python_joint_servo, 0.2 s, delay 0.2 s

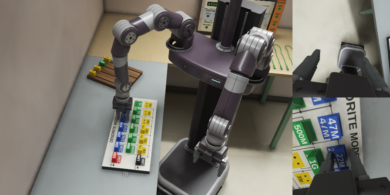R joints 21 62 26 95 -2 -3 -50, 357 -303 44, -1 0 -100, 52 -86 -1, 38. L joints 7 40 19 84 0 36 -7, 503 241 247, 0 0 -100, 0 -100 0, 94. Torso joints 832. Base. Camera 1270 464 1270, -61 -42 -67, -60 80 4
right.servo_j([0.371, 1.080, 0.461, 1.663, -0.037, -0.057, -0.879])
right.gripper.move(0.038)
left.servo_j([0.120, 0.696, 0.338, 1.473, 0.000, 0.636, -0.120])
left.gripper.move(0.094)
torso.move(0.832)
base.move(0.000, 0.000, 0.000)

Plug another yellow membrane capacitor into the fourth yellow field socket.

right.servo_j([0.380, 1.014, 0.459, 1.720, -0.045, -0.045, -0.837])
left.servo_j([0.120, 0.695, 0.338, 1.474, 0.000, 0.634, -0.120])
